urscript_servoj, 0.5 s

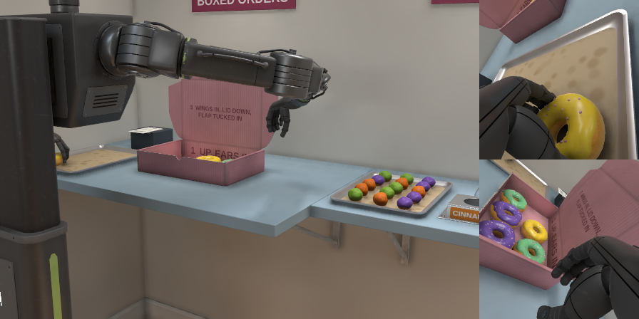R joints 72 57 -77 79 122 -59 -64, 566 -251 1005, 6 16 -98, 31 93 17, 34, tips 13 16 104, 18 63 106, 3 63 105, -11 63 102, -23 65 92. L joints 43 94 -84 91 147 -38 -95, 348 482 869, 0 0 -100, -64 77 0, 71, tips 13 4 104, 17 -81 105, 4 -79 105, -11 -76 102, -23 -76 91. Torso joints 779. Base. Camera -760 -1003 1262, 81 54 -22, 55 -83 0
servoj([1.2640, 0.9946, -1.3498, 1.3748, 2.1326, -1.0307, -1.1147]) # right
rq_move(146) # right
set_thumb([0.013, 0.016, 0.104]) # right
set_index([0.018, 0.063, 0.106]) # right
set_middle([0.003, 0.063, 0.105]) # right
set_ring([-0.011, 0.063, 0.102]) # right
set_little([-0.023, 0.065, 0.092]) # right
servoj([0.7464, 1.6485, -1.4669, 1.5898, 2.5573, -0.6630, -1.6558]) # left
rq_move(30) # left
set_thumb([0.013, 0.004, 0.104]) # left
set_index([0.017, -0.081, 0.105]) # left
set_middle([0.004, -0.079, 0.105]) # left
set_ring([-0.011, -0.076, 0.102]) # left
set_little([-0.023, -0.076, 0.091]) # left
set_torso([0.779])
set_base([0.000, 0.000, 0.0000])

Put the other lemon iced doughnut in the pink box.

servoj([1.2631, 0.9933, -1.3500, 1.3727, 2.1329, -1.0306, -1.1158]) # right
rq_move(147) # right
set_thumb([0.013, 0.015, 0.104]) # right
set_index([0.017, 0.063, 0.106]) # right
set_ring([-0.010, 0.063, 0.102]) # right
servoj([0.8430, 1.7487, -1.4015, 1.7400, 2.3862, -0.7243, -1.4119]) # left
rq_move(79) # left
set_thumb([0.013, -0.002, 0.105]) # left
set_index([0.017, -0.079, 0.106]) # left
set_middle([0.004, -0.078, 0.105]) # left
set_ring([-0.011, -0.075, 0.102]) # left
set_little([-0.023, -0.076, 0.092]) # left
